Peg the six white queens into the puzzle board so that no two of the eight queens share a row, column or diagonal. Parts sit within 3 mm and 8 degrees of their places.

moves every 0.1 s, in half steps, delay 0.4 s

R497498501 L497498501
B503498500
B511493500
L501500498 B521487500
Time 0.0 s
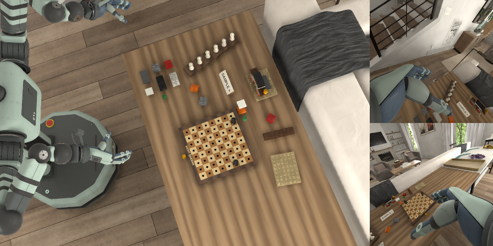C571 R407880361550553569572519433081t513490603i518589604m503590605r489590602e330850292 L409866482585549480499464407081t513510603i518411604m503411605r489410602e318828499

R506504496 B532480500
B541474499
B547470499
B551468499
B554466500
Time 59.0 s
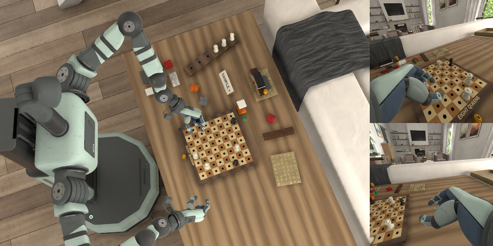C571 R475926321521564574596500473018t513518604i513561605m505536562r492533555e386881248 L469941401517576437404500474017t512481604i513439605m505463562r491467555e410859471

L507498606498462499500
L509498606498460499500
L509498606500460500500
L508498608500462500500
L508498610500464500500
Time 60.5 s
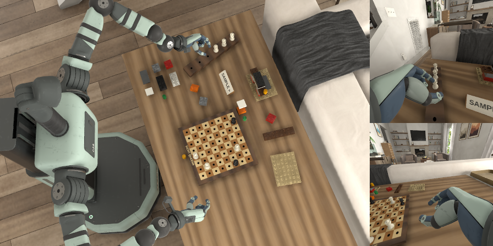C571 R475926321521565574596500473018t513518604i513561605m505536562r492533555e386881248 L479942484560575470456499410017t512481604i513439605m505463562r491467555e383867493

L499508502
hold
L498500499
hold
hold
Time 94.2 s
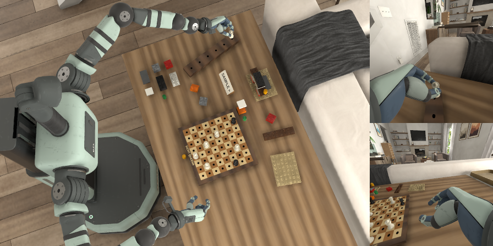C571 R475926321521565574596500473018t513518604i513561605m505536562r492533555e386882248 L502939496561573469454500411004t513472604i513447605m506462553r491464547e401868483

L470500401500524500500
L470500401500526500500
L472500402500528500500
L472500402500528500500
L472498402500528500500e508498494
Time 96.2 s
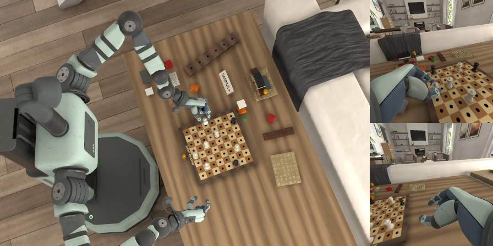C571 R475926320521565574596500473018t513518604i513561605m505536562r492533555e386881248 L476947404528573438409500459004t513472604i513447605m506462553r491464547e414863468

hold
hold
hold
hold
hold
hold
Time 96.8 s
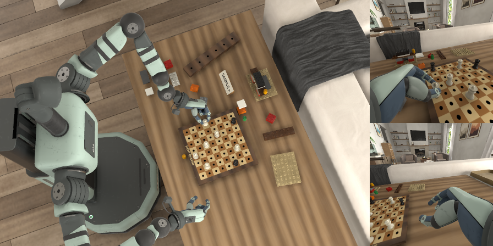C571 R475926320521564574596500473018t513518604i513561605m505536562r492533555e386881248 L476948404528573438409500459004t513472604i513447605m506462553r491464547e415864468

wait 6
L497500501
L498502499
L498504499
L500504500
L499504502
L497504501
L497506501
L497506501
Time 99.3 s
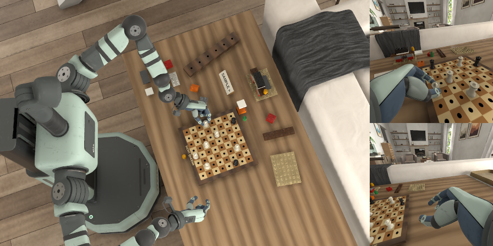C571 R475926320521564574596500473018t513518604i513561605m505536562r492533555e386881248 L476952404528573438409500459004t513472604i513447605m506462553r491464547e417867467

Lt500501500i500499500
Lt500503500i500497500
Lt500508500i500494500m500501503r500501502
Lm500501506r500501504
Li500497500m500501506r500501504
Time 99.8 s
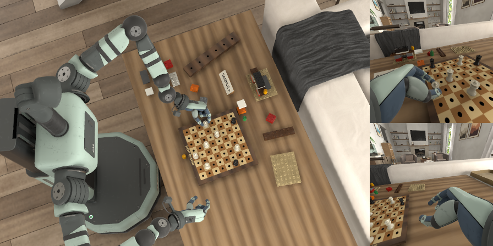C571 R475926320521564574596500473018t513518604i513561605m505536562r492533555e386881248 L476953404528573438409500459007t513473604i513445605m506462553r491464547e417868467

Lm499500505r500501505
Lt500501500m499500504r500501504
hold
Lr500500502
hold
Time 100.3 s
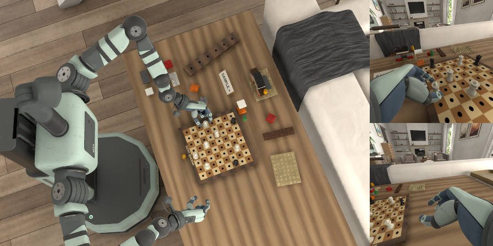C571 R475926320521564574596500473018t513518604i513561605m505536562r492533555e386881248 L476952404528573438409500459017t513481604i513440605m506464559r491466551e417868467

hold
L497488501
L497474501
L495460503
L489446507e476468515
L476438515e461462527
L463434523
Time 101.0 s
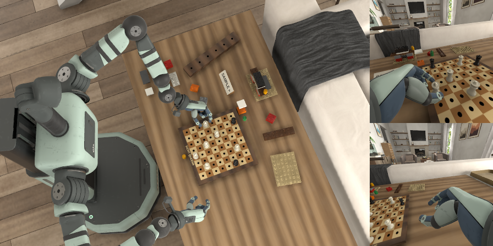C571 R475926321521564574596500473018t513518604i513561605m505536562r492533555e386881248 L476951404528573438409500459017t512482604i513439605m505464562r491466555e416866467

L449436534
L439444539
L438456540
L441466537
L452476530
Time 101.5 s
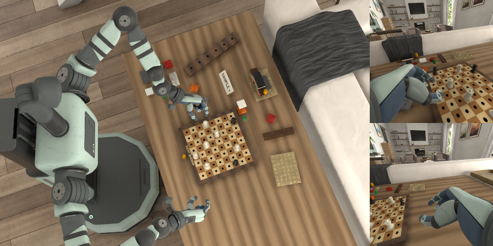C571 R475926320521564574596500473018t513518604i513561605m505536562r492533555e386882248 L470936408528573438409500459017t512482604i513439605m505464562r491466555e404855475

L463484523
L473490516
L482492509
hold
L497498501
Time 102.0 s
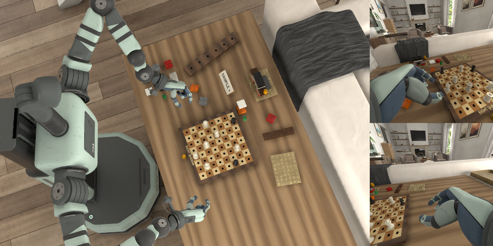C571 R475926321521564574596500473018t513518604i513561605m505536562r492533555e386882249 L455926417528573437409500459017t512482604i513439605m505464562r491466555e385854487

hold
hold
hold
hold
hold
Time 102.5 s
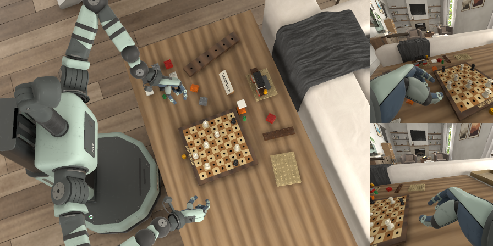C571 R475926321521565574596500473018t513518604i513561605m505536562r492533555e386882249 L452925418528573437409500459017t512482604i513439605m505464562r491466555e382855488

hold
hold
hold
hold
hold
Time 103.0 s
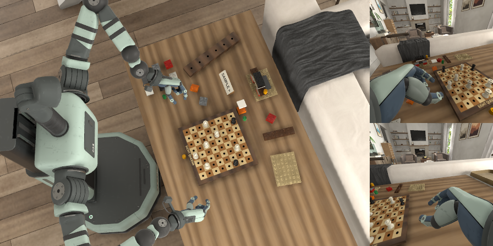C571 R475926321521565574596500473018t513518604i513561605m505536562r492533555e386882249 L452925418528573437409500459017t512482604i513439605m505464562r491466555e382855488

hold
hold
hold
hold
hold
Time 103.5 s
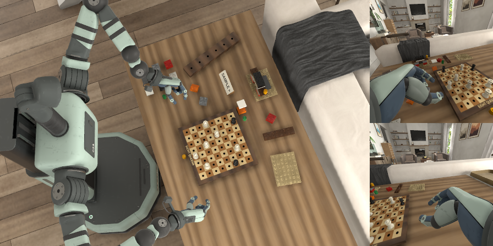C571 R475926321521565574596500473018t513518604i513561605m505536562r492533555e386882249 L452925418528573437409500459017t512482604i513439605m505464562r491466555e382855488

done
